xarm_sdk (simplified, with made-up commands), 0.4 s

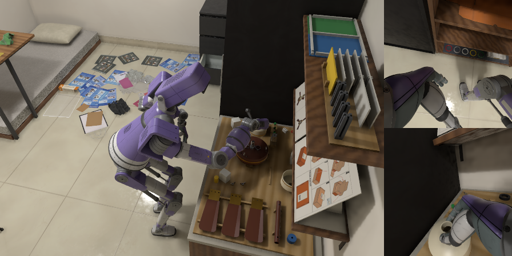R 646 175 871, -1 71 -71, 100 0 -1, 16, tips 15 25 125, 15 69 126, 6 45 65, -10 43 57. L 122 312 540, -59 -53 -60, -65 -12 75, 96, tips 15 12 123, 21 -106 124, 4 -106 125, -13 -107 122. Base. Camera 219 -1171 2181, 0 71 -71, 100 -2 -1
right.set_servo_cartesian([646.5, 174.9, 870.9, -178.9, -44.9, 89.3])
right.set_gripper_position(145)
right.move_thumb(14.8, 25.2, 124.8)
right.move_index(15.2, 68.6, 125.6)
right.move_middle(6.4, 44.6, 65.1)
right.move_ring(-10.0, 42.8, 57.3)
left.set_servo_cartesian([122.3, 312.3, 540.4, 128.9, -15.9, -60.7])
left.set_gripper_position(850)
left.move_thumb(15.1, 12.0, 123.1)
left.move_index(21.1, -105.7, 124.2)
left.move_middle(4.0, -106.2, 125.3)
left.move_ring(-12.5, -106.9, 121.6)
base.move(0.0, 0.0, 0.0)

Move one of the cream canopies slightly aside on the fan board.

right.set_servo_cartesian([646.6, 174.7, 870.6, -178.8, -44.9, 89.2])
right.set_gripper_position(199)
right.move_thumb(14.6, 20.4, 124.9)
right.move_index(15.1, 73.2, 125.7)
right.move_middle(6.4, 44.6, 64.5)
right.move_ring(-10.0, 43.0, 56.8)
base.move(0.0, 0.1, 0.0)
